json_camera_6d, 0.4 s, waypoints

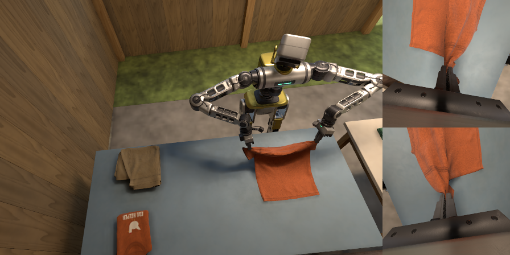R 354 120 1369, 29 75 60, 5 61 -79, 3. L 762 78 1365, -12 79 60, -5 -61 79, 4. Base. Camera 1426, -6 -52 -85
{"right": {"position": [0.354, 0.120, 1.369], "rotation": [0.955, -0.260, -0.141, 0.050, 0.611, -0.790], "gripper": 0.003}, "left": {"position": [0.762, 0.078, 1.365], "rotation": [-0.992, -0.063, -0.111, -0.050, -0.611, 0.790], "gripper": 0.004}, "base": [0.000, 0.000, 0.000]}

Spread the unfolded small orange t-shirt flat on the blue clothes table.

{"right": {"position": [0.354, 0.102, 1.399], "rotation": [0.956, -0.253, -0.146, 0.055, 0.647, -0.761], "gripper": 0.005}, "left": {"position": [0.760, 0.061, 1.395], "rotation": [-0.992, -0.054, -0.116, -0.053, -0.646, 0.761], "gripper": 0.006}, "base": [0.000, 0.000, 0.000]}
